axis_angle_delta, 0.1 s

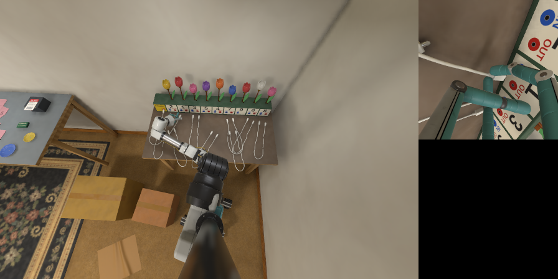R 445 -630 891, -6 -64 -76, -7 -76 65, 36, tips 0 53 154, 9 4 198, -8 5 198. Base. Head -72 66. Camera -6 -66 1991, 12 -38 -92, -95 -31 0

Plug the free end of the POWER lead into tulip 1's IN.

position: -0.3 -0.9 0.0; rotation: 0.01 0.01 1.00 11.2; gripper: 2.1; thumb: 0.0 0.0 0.0; index: -1.0 -0.3 -0.4; middle: 1.1 -0.1 -0.3
base: 0.0 0.0 0.0
